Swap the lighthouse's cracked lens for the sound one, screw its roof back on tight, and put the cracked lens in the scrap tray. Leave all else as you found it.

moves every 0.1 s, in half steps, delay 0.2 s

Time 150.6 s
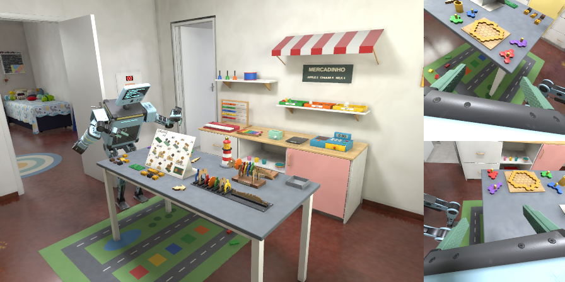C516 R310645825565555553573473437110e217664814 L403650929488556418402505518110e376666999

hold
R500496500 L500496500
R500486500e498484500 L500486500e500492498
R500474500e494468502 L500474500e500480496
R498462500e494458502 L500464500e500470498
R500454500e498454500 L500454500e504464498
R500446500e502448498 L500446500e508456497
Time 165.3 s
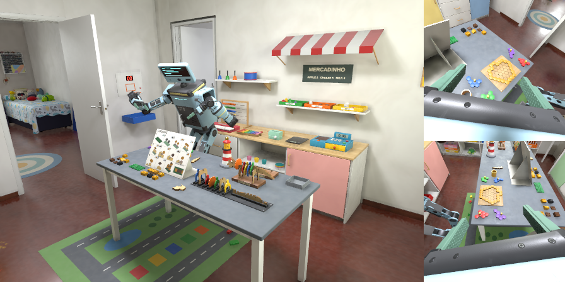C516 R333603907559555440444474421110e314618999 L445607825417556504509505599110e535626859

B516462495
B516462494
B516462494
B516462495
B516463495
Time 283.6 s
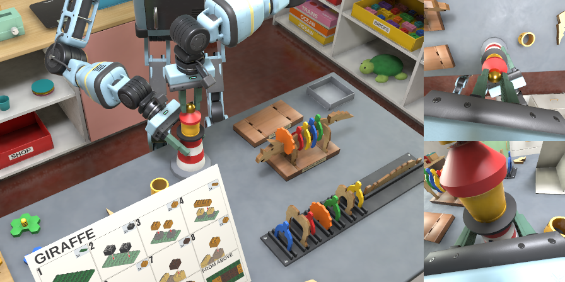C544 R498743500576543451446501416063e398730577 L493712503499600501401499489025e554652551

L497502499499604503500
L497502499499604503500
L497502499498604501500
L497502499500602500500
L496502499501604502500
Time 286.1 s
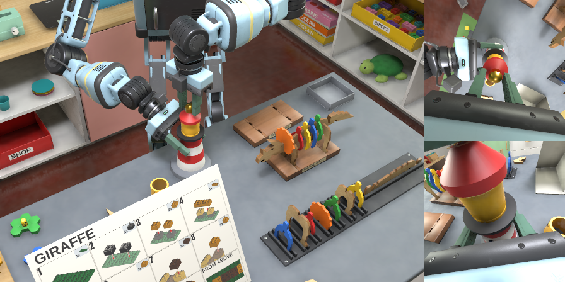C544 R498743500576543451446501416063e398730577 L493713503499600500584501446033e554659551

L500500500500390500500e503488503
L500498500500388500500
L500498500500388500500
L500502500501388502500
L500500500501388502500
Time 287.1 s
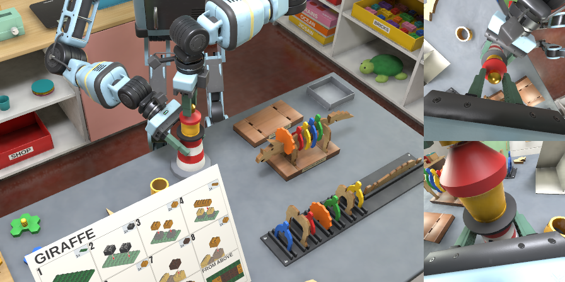C544 R498743500576543451446501416063e398730577 L493713503498600500507500600033e554656551

L500500500500388500500
L500500500502388499500
L500500500502388499500
L500500500500390500500
L500500500500390500500
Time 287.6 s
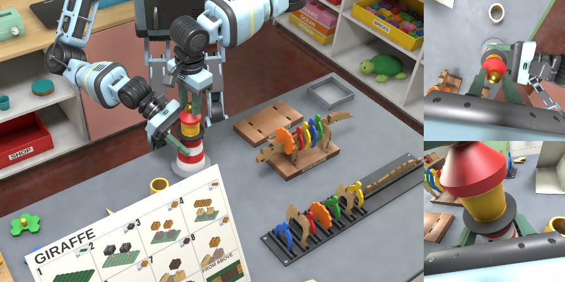C544 R498743500576543451446501416063e398730577 L493713503498600501417498555033e554654551

L502500499500390500500
L500500500500390500500e499484503
L500500500500388500500
L500500500502388499500
L500500500502390499500
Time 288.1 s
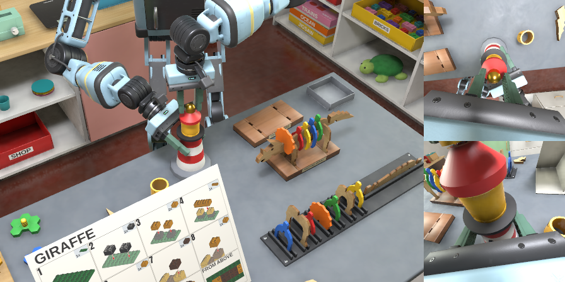C544 R498743500576543451446501416063e398730577 L493713503498600500410498456033e554651551

L500500500500390500500
L500500500500388500500
L502500499500396500500
L500498500500434500500
hold
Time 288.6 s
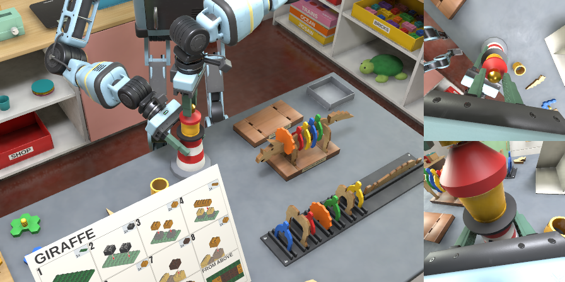C544 R498743500576543451446501416063e398730577 L493713503498600500491500400033e553649552

L500500500
hold
L500500500500500500466
L500500500
hold
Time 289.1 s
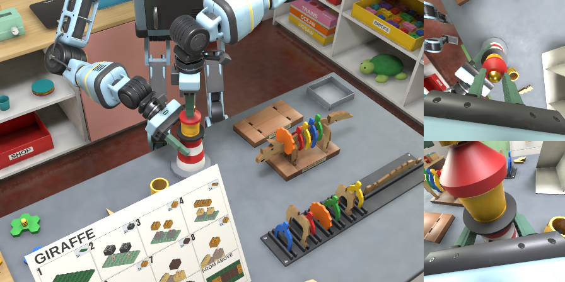C544 R498743500576543451446501416063e398730577 L493713503498600500501500400025e553648552

hold
L500500500500508500500
L500500500500544500500
L500500500500582500500
L500500500500600500500
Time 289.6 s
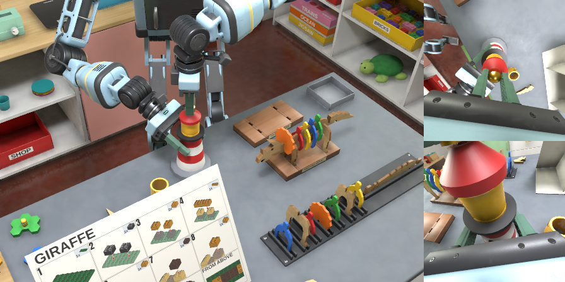C544 R498743500576543451446501416063e398730577 L493713503498600500487500401025e553649552

L499500498500602500500
L499500498500602500500
L499502498498602501500
L500502500498604501500
L499500498498604501500
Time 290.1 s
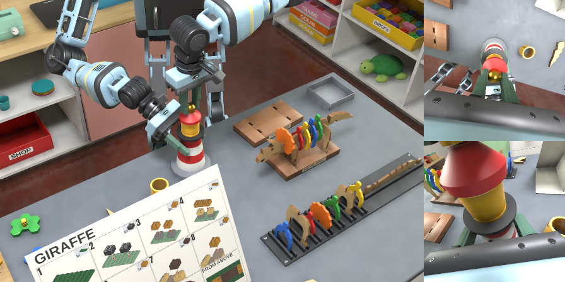C544 R498743500576543451446501416063e398730577 L493713503498600501412499453025e554652551

L497500499498602501500
L497502499499602503500
L497502499499604503500e502502499
L497502499499604503500
L497502499498604501500
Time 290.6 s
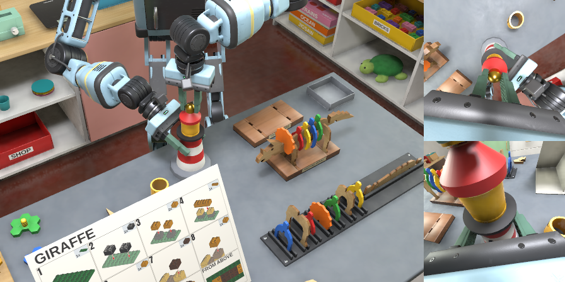C544 R498743500576543451446501416063e398730577 L494713503499600500411499546025e554654551

L497502499498604501500
L496502499500604500500
L496502499500604500500
L496502499499604503500
L498502501499604503500
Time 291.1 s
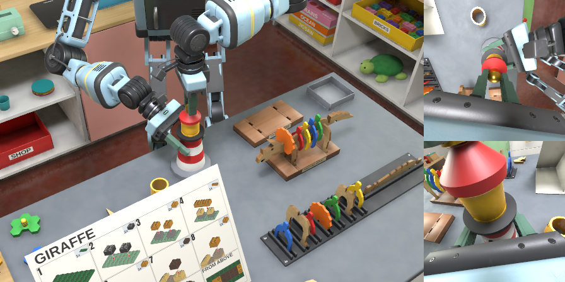C544 R498743500576543451446501416063e398730577 L493713503499600500489499599025e554656551

L496502501498604501500
L496502501500602500500
L496502501500604500500
L496502501501604502500
L496502501501604502500
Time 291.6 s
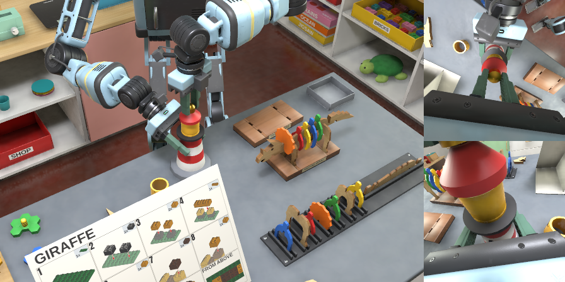C544 R498743500576543451446501416063e398730577 L494713503499600500576501565025e555657551

L496502501498604501500
L496502501498602501500
L496502501501604502500
L496502501501604502500
L496502501501596502510
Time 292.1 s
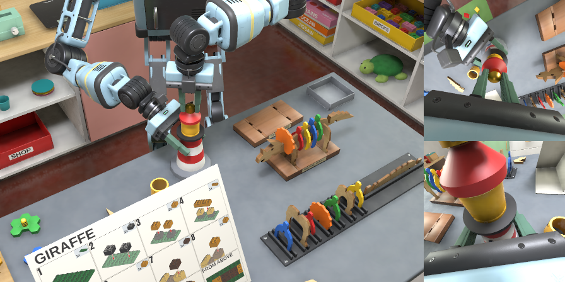C544 R498743500576543451446501416063e398730577 L493713503499600500597501474025e555659551

L498502501501560502509
L498500501500522500500
hold
L500500500500492500500
L502502499500452500500e505492502
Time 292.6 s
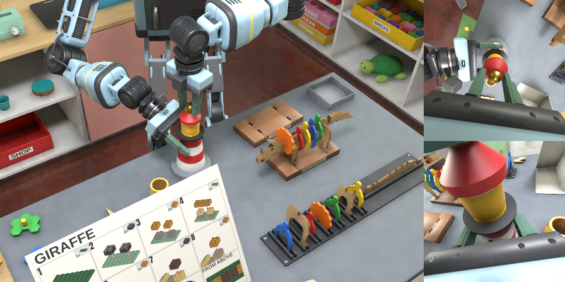C544 R498743500576543451446501416063e398730577 L493713503498600500574501433034e554659551

L501500502500412500500
L500498500500394500500
L500500500500388500500
L500500500500388500500
L500500500500390500500
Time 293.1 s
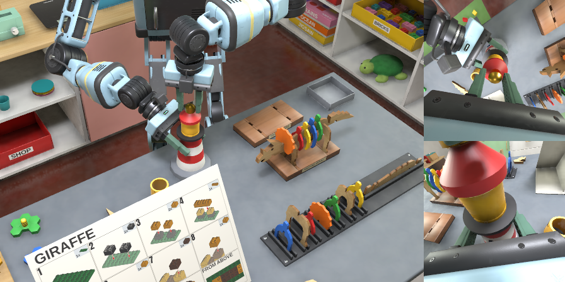C544 R498743500576543451446501416063e398730577 L493713503498600500600502503034e555658551

L500500500501390502500
L500500500501388502500
L500500500502390499500e499488503
L500500500502390499500
L500500500500388500500
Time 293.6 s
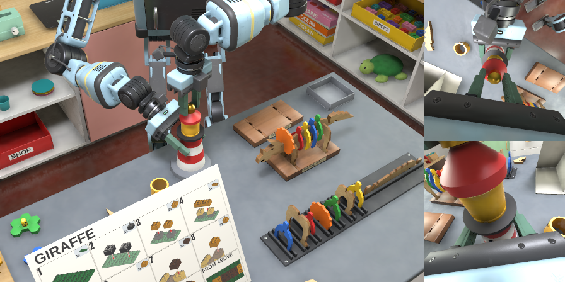C544 R498743500576543451446501416063e398730577 L493713503498600500547501588034e555657551

L500500500500388500500
L500500500500390500500
L500500500502390499500
L500500500502388499500
L500500500500388500500
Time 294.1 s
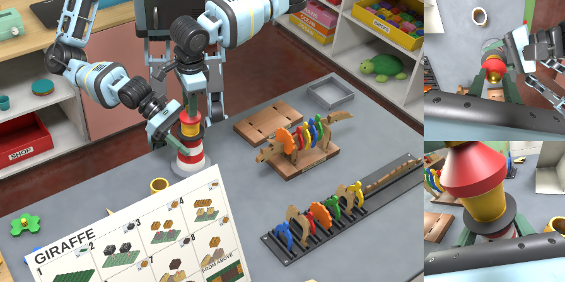C544 R498743500576543451446501416063e398730577 L493713503498600500448499585034e554655551

L500500500500390500500
L500500500500388500500e498490501
L500500500500388500500
L500500500500390500500
L502500499502390499500
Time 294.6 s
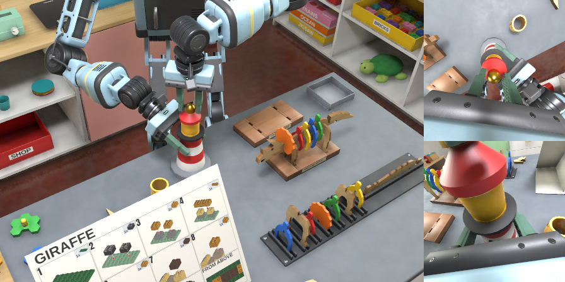C544 R498743500576543451446501416063e398730577 L493713503498600500400498497034e554653551

L500500500502390499500e494488502
L500500500500390500500
L500500500500388500500
L502500499500388500500
L499500498500396500500
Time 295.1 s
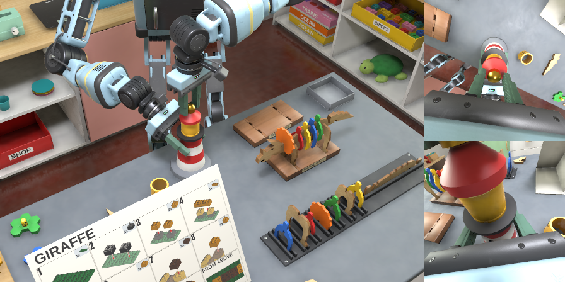C544 R498743500576543451446501416063e398730577 L493713503498600500453499412034e554650552

L500500500502436499500
L500498500500478500500
L500500500500496500500
hold
L500500500
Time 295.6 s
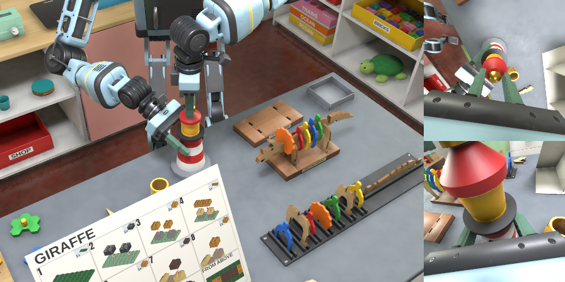C544 R498743500576543451446501416063e398730577 L493713503498600500501500400034e553649552

L500500500500500500466
hold
hold
hold
L500500500500508500500
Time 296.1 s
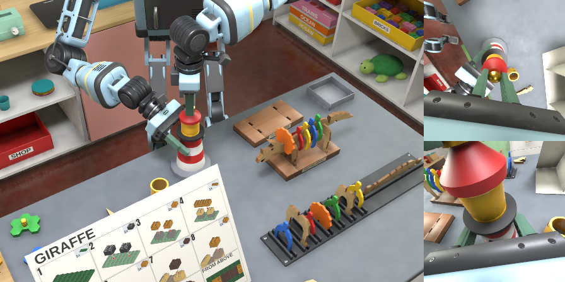C544 R498743500576543451446501416063e398730577 L493713503498600500501500400025e553649552

L500500500500544500500
L500500500500582500500
L500500500498600501500
L499500498498602501500
L499500498498602501500
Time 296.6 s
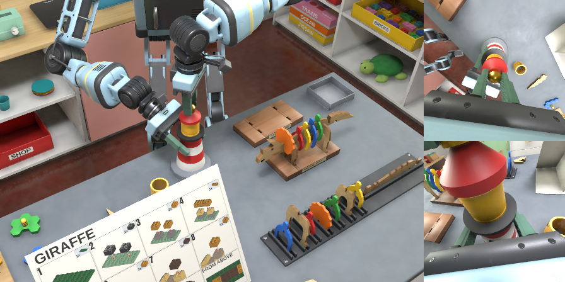C544 R498743500576543451446501416063e398730577 L493713503498600500452500412025e553651551

L499500498498604501500
L499500498498604501500e502502499
L499500498499604503500
L499500498499604503500
L499500498499602503500
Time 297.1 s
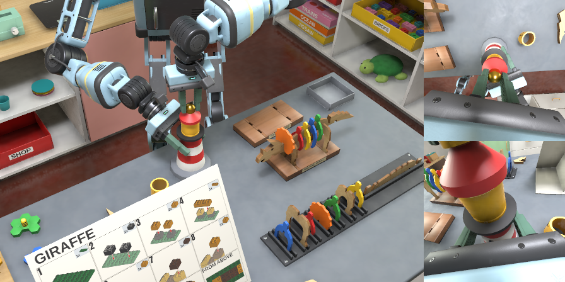C544 R498743500576543451446501416063e398730577 L493713503499600501400499491025e554653551

L497500499499602503500
L497500499499604503500
L497500499499604503500
L497500499499604503500
L497500499499604503500
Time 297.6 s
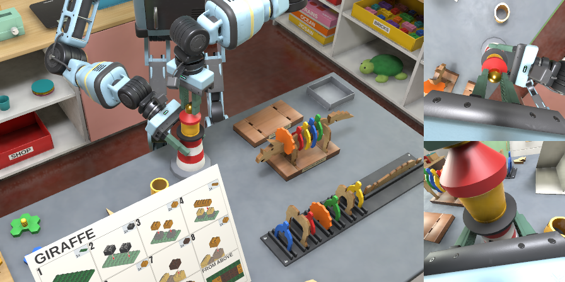C544 R498743500576543451446501416063e398730577 L494713503499600500436499577025e554655551

L496500499499604503500
L496500499500604500500
L496500499500604500500
L496500501499602503500
L496500501499602503500
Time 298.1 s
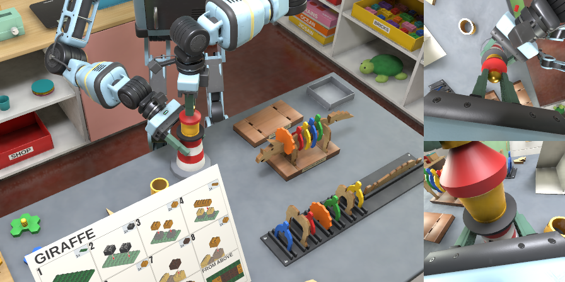C544 R498743499576543451446501416063e398730577 L493713503499600501528500596025e554657551

L496500501498604501500
L496500501498604501500
L496500501501604502500e501496502
L496500501501604502500
L496500501498604501500
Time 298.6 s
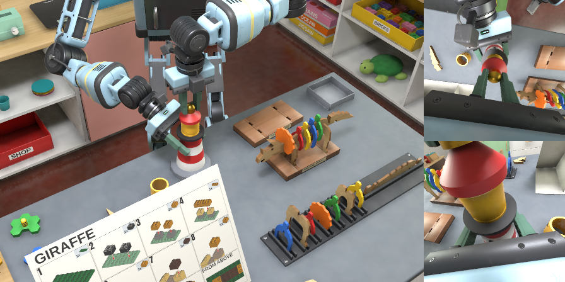C544 R498743500576543451446501416063e398730577 L494713503499600500595501531025e555658551

L496500501498604501500
L498500501501604502500
L498500501501596502510
L498500501500560500509
hold
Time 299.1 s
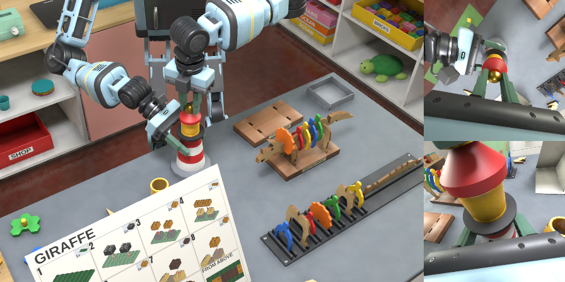C544 R498743500576543451446501416063e398730577 L493713503498600500580501441025e555659551

L500500500501504502500
L500500500501492502500
L500500500500452500500
L500502500500412500500
L500500500500394500500
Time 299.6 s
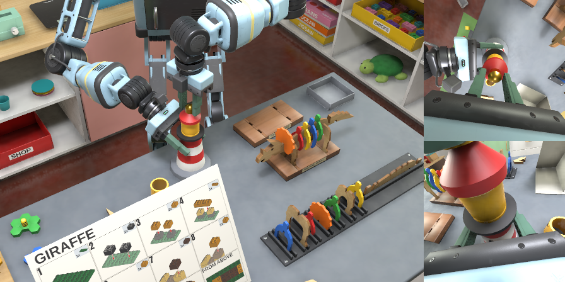C544 R498743500576543451446501416063e398730577 L493713503498600500584502445034e555659551

L500500500502390499500
L500500500502388499500
L500500500500388500500
L500500500500390500500e503490501
L500500500500390500500
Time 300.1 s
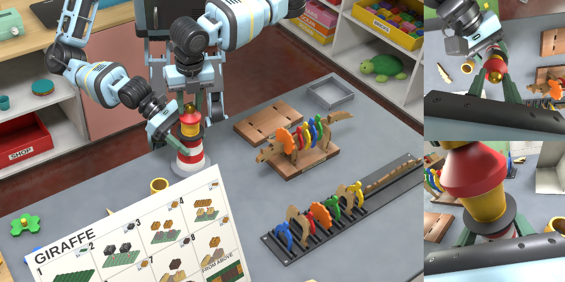C544 R498743500576543451446501416063e398730577 L493713503498600500590502544034e555658551

L500500500500388500500
L500500500502388499500
L500500500503390501500
L500500500500390500500
L502500499500388500500
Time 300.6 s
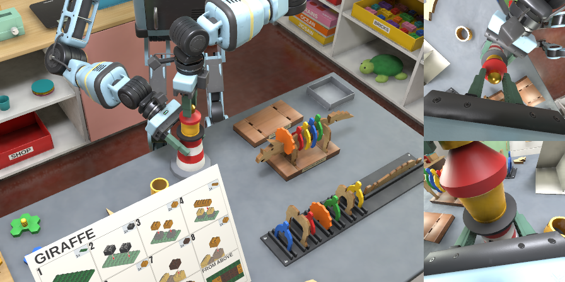C544 R498743500576543451446501416063e398730577 L493713503498600501508499600034e554657551

L500498500500388500500
L500498500500390500500e498486501
L500500500502390499500
L500502500502390499500
L500500500500388500500
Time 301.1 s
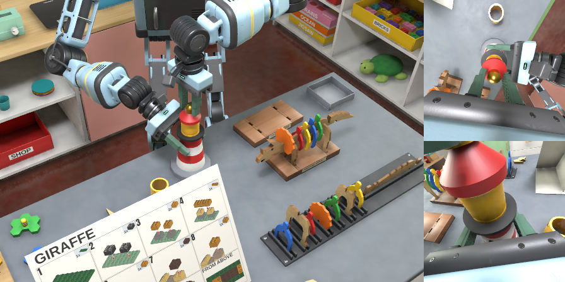C544 R498743500576543451446501416063e398730577 L493713503498600500417498556034e554654551

L500500500500390500500
L500500500500388500500
L500500500502388499500
L500500500502388499500
L500500500500388500500e496486501
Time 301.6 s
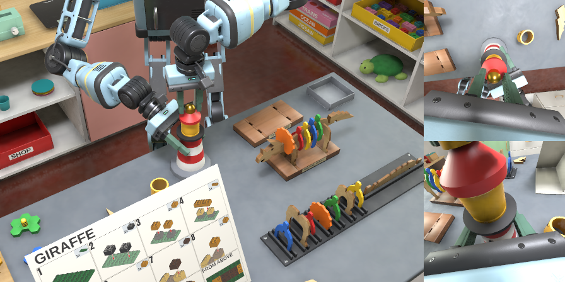C544 R498743500576543451446501416063e398730577 L493713503498600500410498457034e554653551

L500500500500396500500
L500500500500436500500
hold
hold
hold
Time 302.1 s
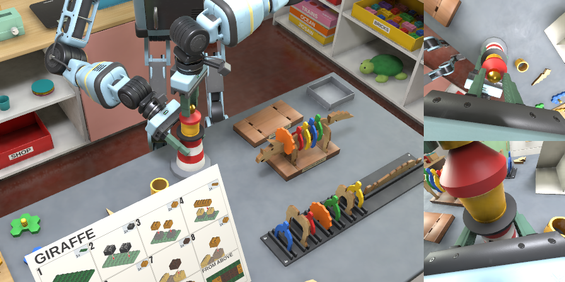C544 R498743500576543451446501416063e398730577 L493713503498600500460499408034e553650551

L502500499500500500466
hold
hold
hold
L500500500500524500500
L500500500500564500500
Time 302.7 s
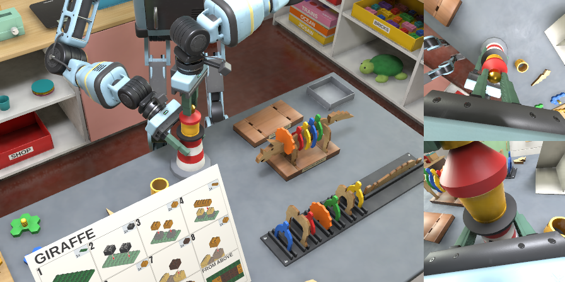C544 R498743500576543451446501416063e398730577 L493713503498600500460499408024e554650552

L499500498500592500500
L499500498500602500500
L500500500500604500500
L500500500498602501500
L499500498498602501500
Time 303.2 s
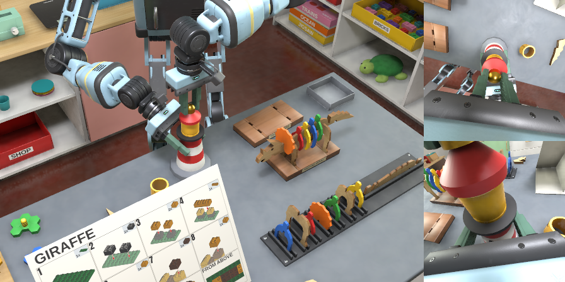C544 R498743499576543451446501416063e398730577 L493713503498600501410499456024e554653551

L497500499498602501500
L497500499498602501500
L497500499498602501500
L497500499498604501500
L497500499498604501500
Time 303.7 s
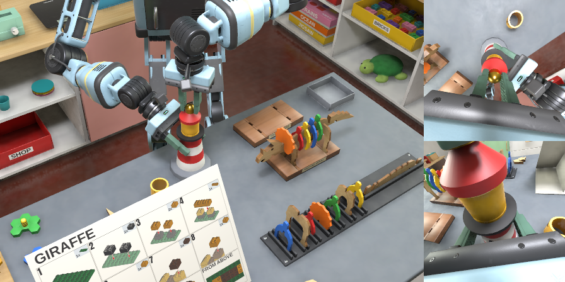C544 R498743500576543451446501416063e398730577 L493713503498600500412498548024e554655551

L498500501500602500500
L497500499500602500500e498500501
L497500499498602501500
L498500501498602501500
L497500499499602503500
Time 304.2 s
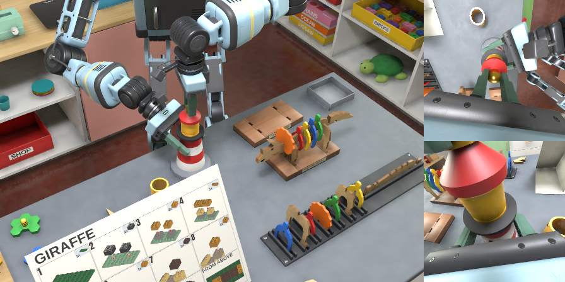C544 R498743499576543451446501416063e398730577 L493713503499600501490499600024e554656551

L497500499501604502500
L498500501498604501500
L498500501498602501500
L498500501500602500500
L498500501500604500500
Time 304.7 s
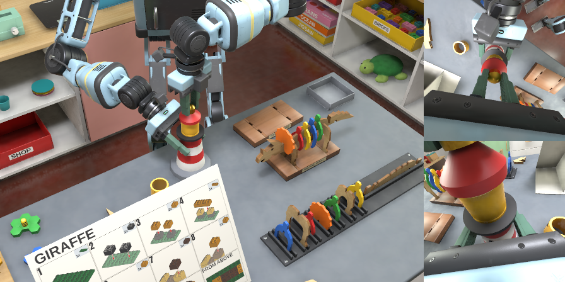C544 R498743499576543451446501416063e398730577 L493713503499600500576501565024e555658551

L498500501501582502500
L497500499501540502500
L497500499500512500500
hold
hold
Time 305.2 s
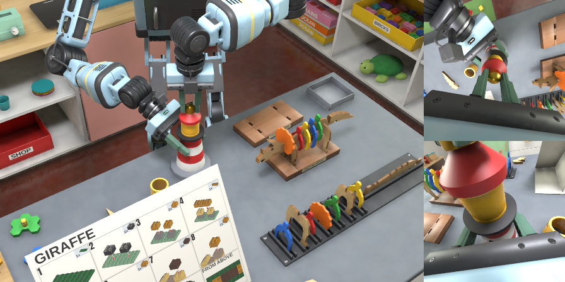C544 R498743499576543451445501416063e398730577 L493713503498600501600502505024e554659551

L498500501498528501500
L498500501498558501500
L498500501501570502500
L497500499501572502500
L497500499500572500500
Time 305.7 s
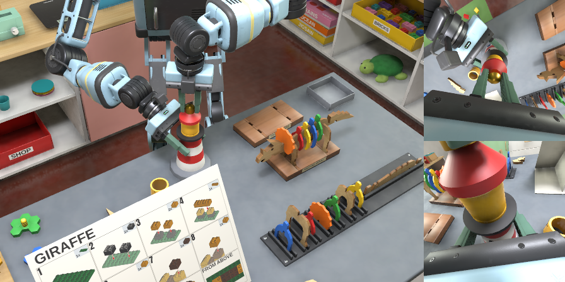C544 R498743499576543450445501417063e398730577 L493713503499600500598501479025e555659551

L498500501500566500500
L499500503500542500500
hold
hold
R501502502500498500517 L498500501501502502525
